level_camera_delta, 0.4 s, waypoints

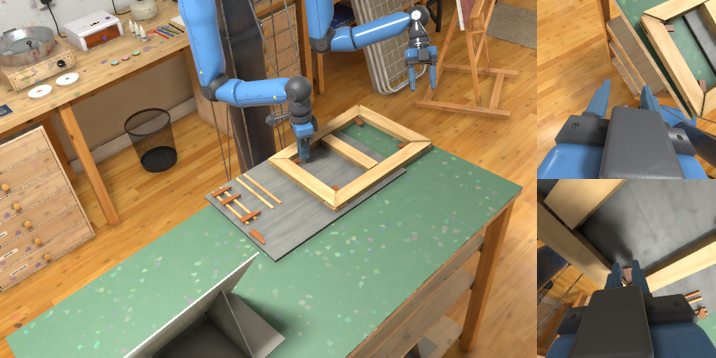R -3 983 1247, -1 100 0, 22 0 -97, 21. L 403 933 1475, 0 79 -61, -100 0 0, 55. Base. Camera 1028, -7 65 75, 99 11 0

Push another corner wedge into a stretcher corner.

R442481458500571500503 L500500500 B500500500
